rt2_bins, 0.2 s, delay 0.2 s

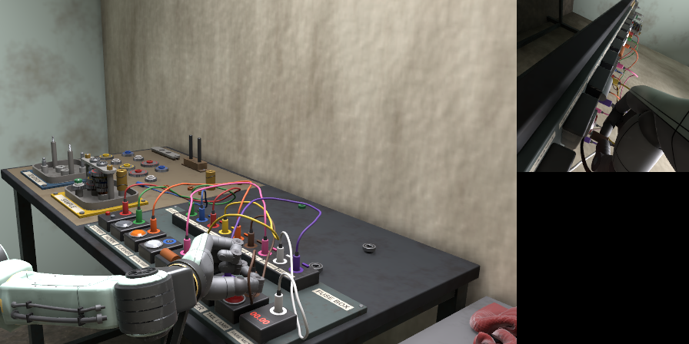R 292 -526 73, 74 -63 -22, 66 75 6, 0, tips 22 43 128, 25 66 131, 8 54 76, -13 52 68. Base. Camera -471 -829 476, 89 36 -27, 38 -93 2

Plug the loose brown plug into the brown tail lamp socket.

0 127 128 127 128 128 128 255 128 128 128 128 128 128 128 128 128 128 128 128 128 128 128
